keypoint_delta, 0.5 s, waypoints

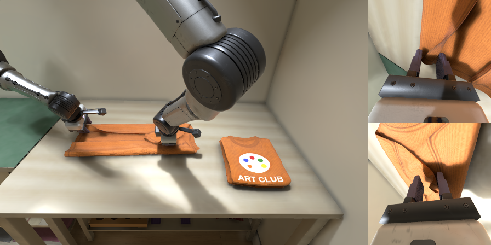R -43 491 590, -2 87 49, 4 49 -87, 33. L -404 497 663, -3 87 49, 5 49 -87, 34. Base. Camera 1308, 2 57 82, 100 -3 0

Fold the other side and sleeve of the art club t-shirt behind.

R500491523502558389504506375 L499487519508505375509558389 B500500500
